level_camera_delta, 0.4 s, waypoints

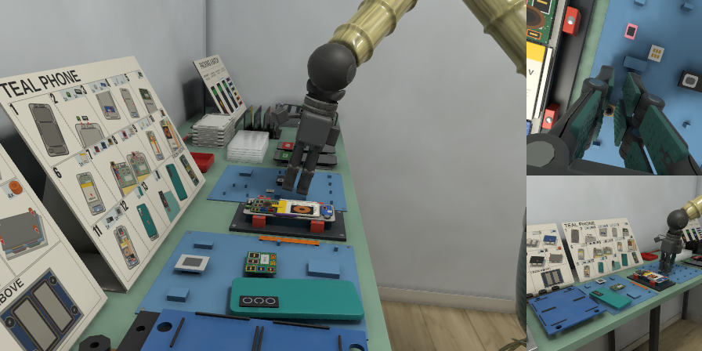R 80 298 806, -21 98 3, 11 0 99, 12. Camera 338, 1 34 94, 100 -4 0

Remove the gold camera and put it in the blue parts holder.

R500507500500501499495
